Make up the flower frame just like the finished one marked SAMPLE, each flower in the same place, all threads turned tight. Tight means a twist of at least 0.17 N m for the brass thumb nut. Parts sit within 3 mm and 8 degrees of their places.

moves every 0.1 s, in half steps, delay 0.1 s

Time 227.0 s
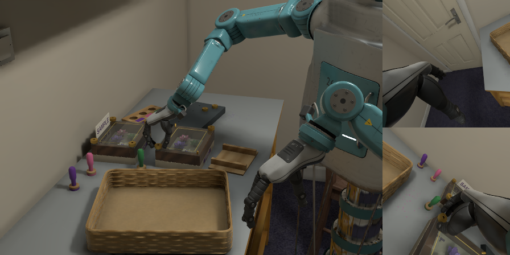C525 R471672590500600501401500511022t515529625i524565626m506566625e535584637 L535623428500600500591500542096t515512623i521394624m504394625e616610410

R498500500t500503499i499498499m500499499
Rt501510497i499493498m500496498
R498500500498500500500t501514495i499490497m500494497
hold
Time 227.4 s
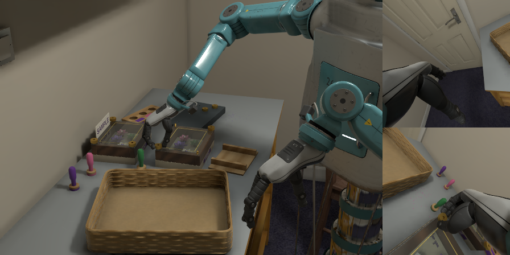C525 R471672590500600500400500491019t515531624i524565625m506565625e536583638 L535623428500600500591500542096t515512623i521394624m504394625e616610410

R500498500t501514496m499493498
hold
R500498500500508500500t502514496i498492498e493496495
R500498498500548500500
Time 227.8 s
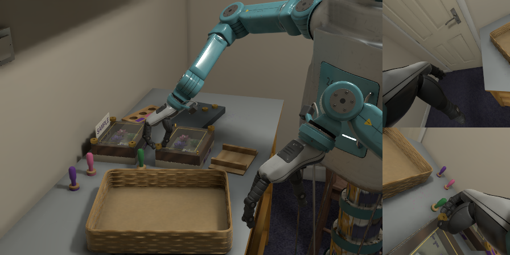C525 R471672590500600500400500491017t515531624i524563625m506564625e536583639 L535623428500600500591500542096t515512623i521394624m504394625e616610410

R498498498500588500500
R498498498500608500500t502515495m500493497
R498498498502614500500t502518494i499491497
R498498500502616500500t502520493i499490497m500492496e455540427
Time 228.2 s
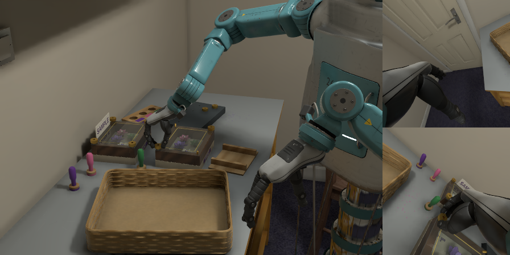C525 R471672590500600499409500542017t515531624i524563625m506563625e530588632 L535623428500600500591500542096t515512623i521394624m504394625e616610410

R498498500502616500500t502521493i498489497
R498498500502614500500
R500498498502614500500t503521493m500491497
R500498500502614500500e472524420
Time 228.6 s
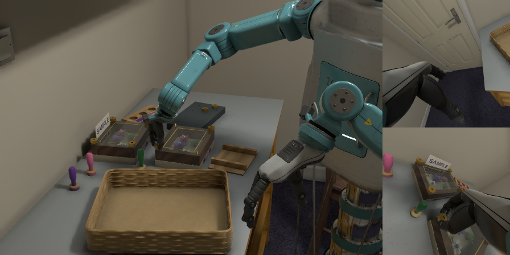C525 R470672590500600499471500596017t514532624i524563625m506563625e522596617 L535623428500600500591500542096t515512623i521394624m504394625e616609410

R500498500500606500500t503515495i499492497m500493497
R502498498500568500500t501505499i500497499m500498499
R502500498500518500500t500499500i500501500m500501500
R502498500500456500500t499499500m500501500
